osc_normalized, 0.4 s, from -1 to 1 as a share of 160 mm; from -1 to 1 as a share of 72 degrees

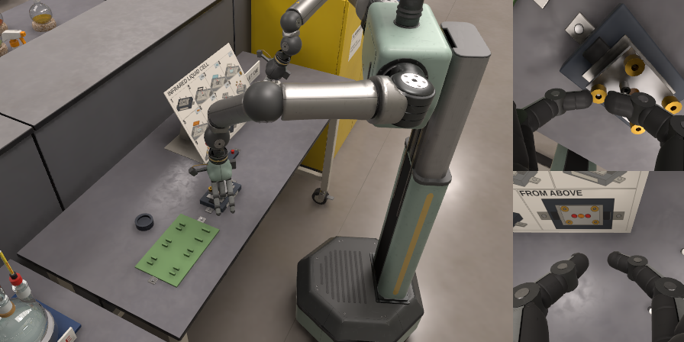R 452 -374 144, 42 -16 -89, -36 -93 0, 17, tips 0 -18 145, 23 103 129, 0 16 146, -23 102 130. L 562 131 54, 0 0 -100, 30 -96 0, 9, tips 0 14 128, 23 -90 139, 0 -13 131, -23 -87 141. Base. Camera 369 1210 1146, 5 -74 -67, -100 -7 0

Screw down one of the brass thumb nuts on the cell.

[0.000, 0.000, 0.000, 0.000, 0.000, 0.000, 0.73, 0.000, 0.000, 0.000, 0.000, 0.000, 0.000, 0.000, 0.000, 0.000, 0.000, 0.000, 0.000, 0.003, -0.002, -0.001, -0.003, 0.002, -0.677, 1.00, 0.000, 0.000, 0.000, 0.000, 0.000, 0.000, 0.000, 0.000, 0.000, 0.000, 0.000, 0.000, 0.000, 0.000, 0.000]
